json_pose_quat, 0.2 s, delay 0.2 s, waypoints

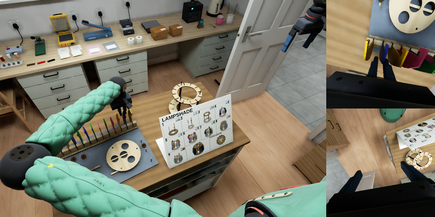R 631 -389 535, 0 0 -100, 0 100 0, 110. L 807 393 142, 1 0 -100, -19 98 0, 15. Base. Camera 107 410 970, 61 -22 -76, -31 -95 3
{"right": {"position": [0.631, -0.389, 0.535], "rotation": [0.001, 0.000, -1.000, 0.000], "gripper": 0.110}, "left": {"position": [0.807, 0.393, 0.142], "rotation": [0.006, -0.097, 0.995, 0.000], "gripper": 0.015}, "base": [0.000, 0.000, 0.000]}

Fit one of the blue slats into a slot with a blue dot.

{"right": {"position": [0.632, -0.390, 0.535]}, "left": {"position": [0.807, 0.393, 0.127], "rotation": [-0.002, -0.097, 0.995, -0.001], "gripper": 0.012}}
